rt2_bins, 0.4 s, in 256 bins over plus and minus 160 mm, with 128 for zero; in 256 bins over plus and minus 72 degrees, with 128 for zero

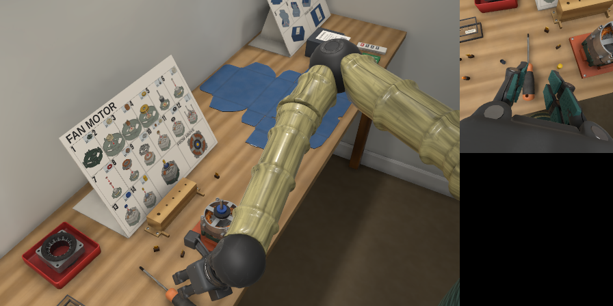R 591 -83 98, 52 -12 -85, -48 -86 -17, 42. Camera 277 323 921, 36 -64 -68, -87 -50 0

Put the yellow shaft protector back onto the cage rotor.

0 141 104 125 147 153 89 160
